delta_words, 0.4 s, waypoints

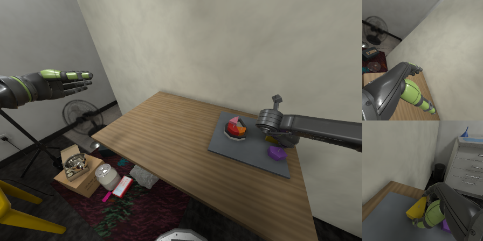R 437 408 379, 24 82 52, 91 0 -42, 43, tips 15 5 125, 15 84 126, 6 44 71, -10 40 63, -21 39 56. L -301 129 389, 78 9 62, 62 -23 -75, 96, tips 15 12 123, 21 -106 124, 4 -106 125, -13 -107 122, -28 -104 102. Base. Camera 456, -1 63 77, 100 1 0

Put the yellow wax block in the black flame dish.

R left 1 up 34 ccw 1 close 15t500516499i501485499m500500496r500500496l500501497 L right 0 tipaway 0 B500500500
